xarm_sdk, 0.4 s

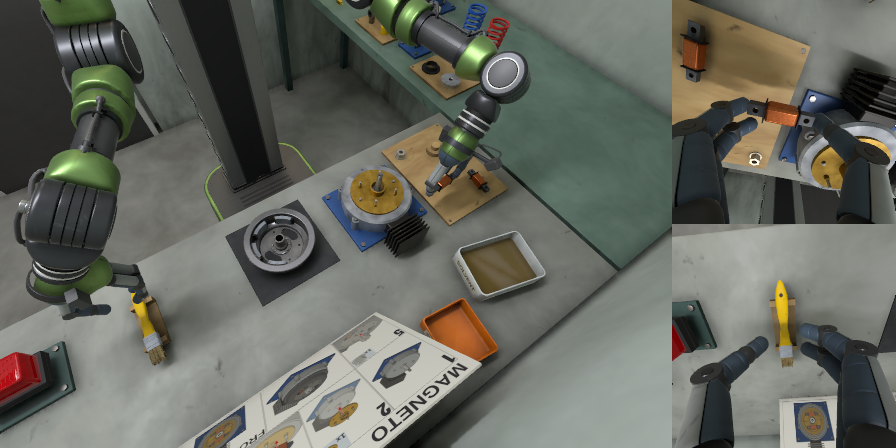R 550 -436 103, -1 0 -100, -1 100 0, 34, tips 0 -26 145, 12 25 146, -12 25 146. L 642 227 73, -1 -1 -100, 21 -98 1, 62, tips 0 39 145, 12 -44 147, -12 -37 146. Base. Camera 884 -219 665, -40 28 -87, 54 84 1
right.set_servo_cartesian([549.9, -436.3, 102.8, 180.0, -0.7, -179.4])
right.set_gripper_position(228)
right.move_thumb(0.0, -25.9, 145.0)
right.move_index(11.5, 24.8, 146.2)
right.move_middle(-11.5, 25.3, 146.4)
left.set_servo_cartesian([641.7, 226.6, 73.3, 179.3, 0.7, 12.3])
left.set_gripper_position(421)
left.move_thumb(0.0, 39.1, 145.4)
left.move_index(11.5, -44.1, 146.7)
left.move_middle(-11.5, -36.6, 146.1)
base.move(0.0, 0.0, 0.0)

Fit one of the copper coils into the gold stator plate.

right.set_servo_cartesian([549.9, -436.5, 102.9, 180.0, -0.7, -179.4])
right.set_gripper_position(229)
right.move_thumb(0.0, -25.8, 144.9)
right.move_index(11.5, 24.4, 146.2)
right.move_middle(-11.5, 25.4, 146.3)
left.set_servo_cartesian([617.3, 129.3, 110.5, 180.1, -0.1, 9.0])
left.set_gripper_position(319)
left.move_thumb(0.0, 36.5, 145.2)
left.move_index(11.5, -39.7, 146.6)
left.move_middle(-11.5, -36.4, 146.1)
